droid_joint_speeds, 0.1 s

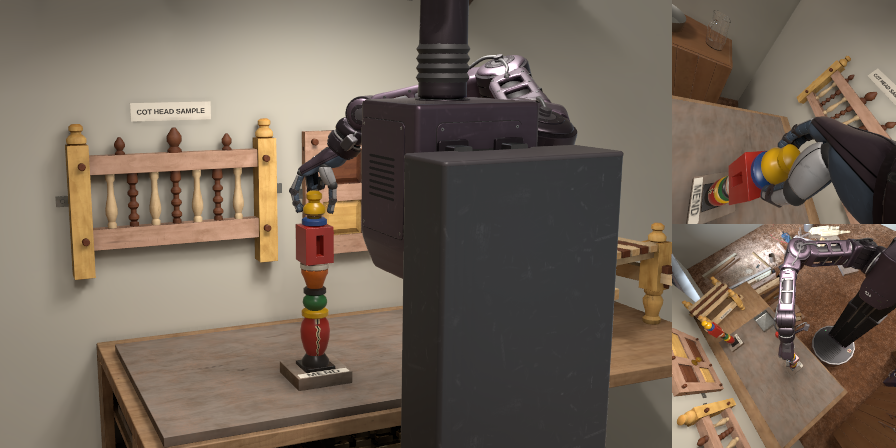R joints 109 31 -117 82 109 -39 -1, 597 -63 356, 0 0 -100, 70 72 0, 48, tips 13 9 105, 20 69 105, 5 69 106, -8 35 50, -18 34 45. Torso joints 859. Base. Camera -898 576 631, 89 -41 -19, -42 -91 0

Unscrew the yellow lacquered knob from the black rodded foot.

[0.35, -0.31, -0.43, 0.41, -1.45, -0.25, 3.01, 0.41, 0.000, 0.000, 0.000, 0.000, 0.000, 0.000, 0.000, 0.000, 0.000, 0.000, 0.000, 0.000, 0.000, 0.000, 0.000, 0.002, 0.000, 0.000, 0.00]
